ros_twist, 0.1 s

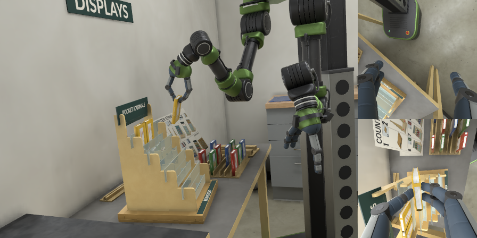R 557 39 382, 15 -22 -96, -87 44 -24, 9, tips 0 -13 145, 12 13 146, -12 14 146. L 281 463 206, 0 -26 -97, 0 97 -26, 126, tips 0 75 145, 12 -74 147, -12 -74 147. Base. Camera 793 1304 504, -18 -97 -16, -97 20 -11

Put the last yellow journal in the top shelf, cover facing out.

right_twist: {linear: {x: 0.170, y: 0.099, z: -0.017}, angular: {x: 0.08, y: -0.05, z: 0.04}}
right_gripper: {position: 0.000}
right_thumb: {thumb_x: 0.000, thumb_y: 0.000, thumb_z: 0.000}
right_index: {index_x: 0.000, index_y: 0.000, index_z: 0.000}
right_middle: {middle_x: 0.000, middle_y: 0.000, middle_z: 0.000}
left_twist: {linear: {x: 0.000, y: 0.000, z: 0.000}, angular: {x: 0.00, y: 0.00, z: 0.00}}
left_gripper: {position: 0.126}
left_thumb: {thumb_x: 0.000, thumb_y: 0.000, thumb_z: 0.000}
left_index: {index_x: 0.000, index_y: 0.000, index_z: 0.000}
left_middle: {middle_x: 0.000, middle_y: 0.000, middle_z: 0.000}
cmd_vel: {linear: {x: 0.000, y: 0.000}, angular: {z: 0.00}}
